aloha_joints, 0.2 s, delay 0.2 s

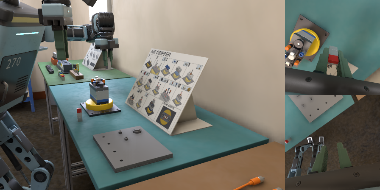R joints 147 65 -102 106 109 -103 32, 442 -365 306, 0 1 -100, 16 -99 -1, 23. L joints 107 49 -72 118 -88 104 29, 433 218 194, 1 0 -100, 64 77 0, 18. Torso joints 433. Base. Camera 696 -991 381, -7 96 -28, 100 7 -1
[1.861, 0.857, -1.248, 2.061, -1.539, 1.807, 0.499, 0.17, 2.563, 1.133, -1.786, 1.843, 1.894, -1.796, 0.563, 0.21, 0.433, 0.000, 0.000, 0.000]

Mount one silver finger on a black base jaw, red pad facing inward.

[2.076, 0.610, -1.372, 1.993, -1.402, 1.763, 0.478, 0.00, 2.561, 1.134, -1.787, 1.844, 1.893, -1.794, 0.562, 0.21, 0.433, 0.000, 0.000, 0.000]
